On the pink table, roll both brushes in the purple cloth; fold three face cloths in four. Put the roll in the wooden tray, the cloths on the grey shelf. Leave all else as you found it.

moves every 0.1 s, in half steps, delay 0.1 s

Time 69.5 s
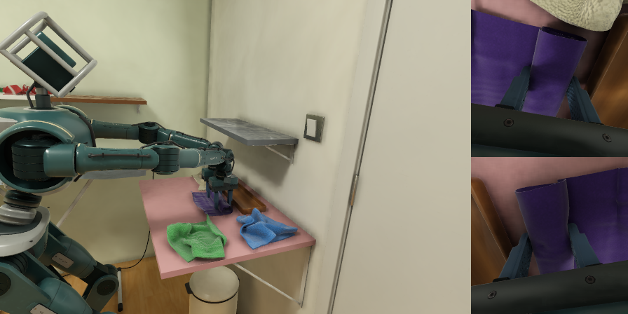C516 R492625504502600501408503460046e449560442 L482626533502600501592498539046e407560539

R500502500500500500494 L500500500501498498494
hold
hold
hold
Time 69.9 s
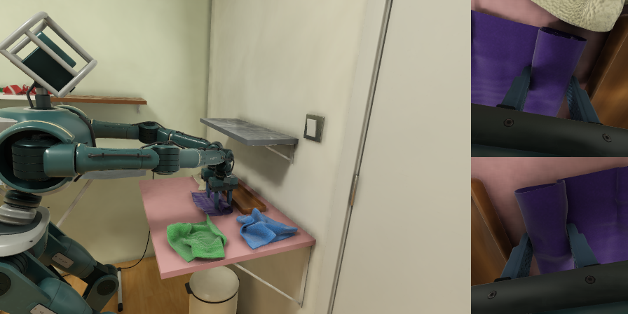C516 R492625504502600501408503460043e449560442 L482626533502600501592497540045e407560540

R498502499500500500494 L502502501500500500494
hold
hold
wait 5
R500494500502498495500e509484489 L500494500502498495500
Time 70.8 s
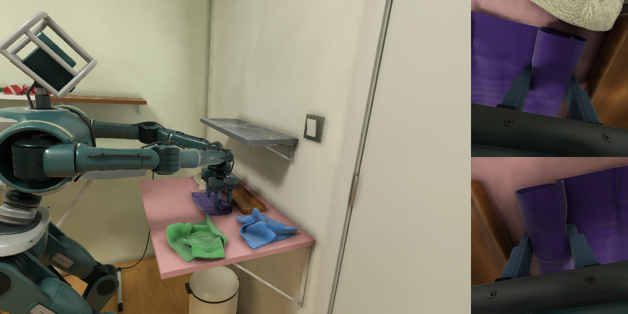C516 R492625504503600501408503461043e449560442 L482626533502600501592498539044e407560540

R500484500505498489500 L498484499506498487500
R497472501508498482500 L497470501509498480500
R497462501511500476500 L498462499512500474500
R500456500512500473500 L500458500513500471500
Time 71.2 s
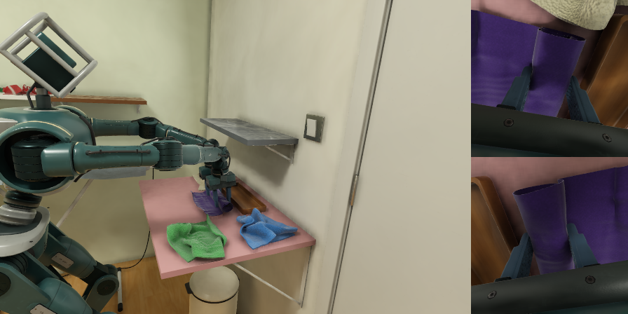C516 R492620504516598507410518461043e453553433 L482621533516599507590483539044e402553550

R504454502512498473500 L502456501513500471500
R503454503512498473500 L505452502512500473500
R506452505512498474500 L509450504512500473500e479458521
R514446508512498474500 L518446508511500472500
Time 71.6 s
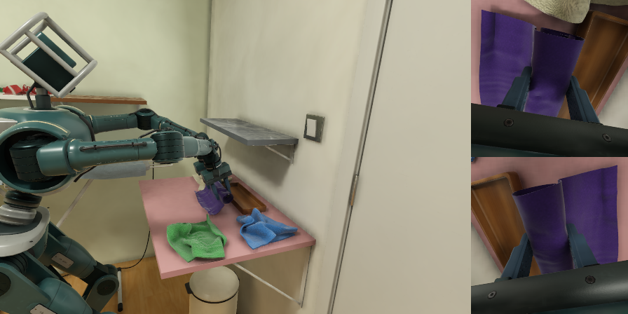C516 R493610505536592516416540464043e455545425 L482611533535592516584461537044e397545557

R523444513511498476500 L526444510510500474500
R523456513510498478500e497474492 L528456511511500476500
R516476509507498484500 L521474507509500480500
R497510501 L502508501504500491500
